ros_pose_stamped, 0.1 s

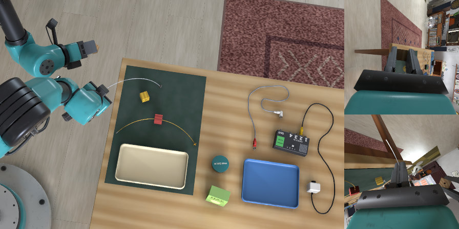R 615 72 779, 36 49 -80, -42 85 33, 0. L 630 201 860, 84 25 -48, 54 -46 71, 24. Camera 515 -551 2142, 20 32 -93, 92 -39 6
right_pose: {position: {x: 0.6150, y: 0.0724, z: 0.7787}, orientation: {x: -0.168, y: 0.932, z: 0.218, w: 0.234}}
right_gripper: {position: 0.0000}
left_pose: {position: {x: 0.6298, y: 0.2008, z: 0.8598}, orientation: {x: 0.704, y: 0.494, z: 0.484, w: 0.162}}
left_gripper: {position: 0.0241}

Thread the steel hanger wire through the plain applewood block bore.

right_pose: {position: {x: 0.6268, y: 0.0600, z: 0.7999}, orientation: {x: -0.200, y: 0.949, z: 0.184, w: 0.158}}
right_gripper: {position: 0.0014}
left_gripper: {position: 0.0000}
